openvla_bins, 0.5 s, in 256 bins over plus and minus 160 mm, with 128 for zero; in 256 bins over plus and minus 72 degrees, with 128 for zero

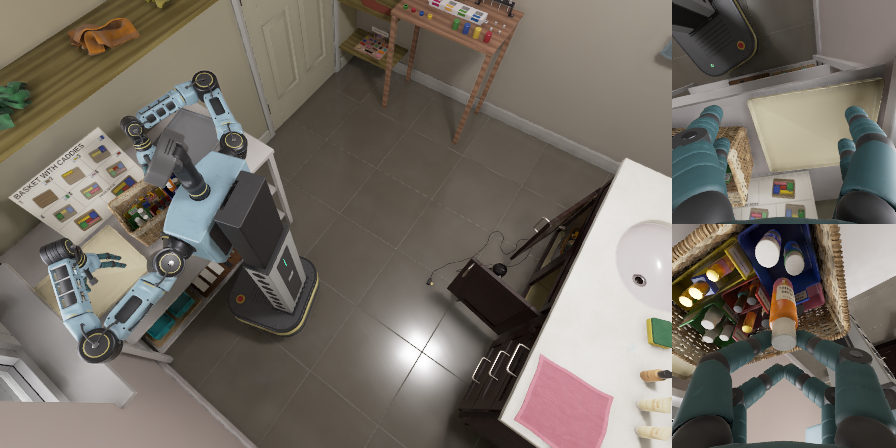R -700 -193 1473, 14 71 69, 94 -31 12, 16, tips 18 -16 130, 19 16 130, -19 6 127, -19 -6 127. L -807 171 1271, 0 41 91, -75 60 -27, 112, tips 19 66 131, 19 -66 131, -19 -66 131, -19 66 131. Base. Camera 2210, -3 -44 -90

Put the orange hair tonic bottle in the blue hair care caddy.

129 151 178 128 128 128 2 128 128 128 128 128 128 128 128 128 128 128 128 128 128 128 128 128 128 255 128 128 128 128 128 128 128 128 128 128 128 128 128 128 128
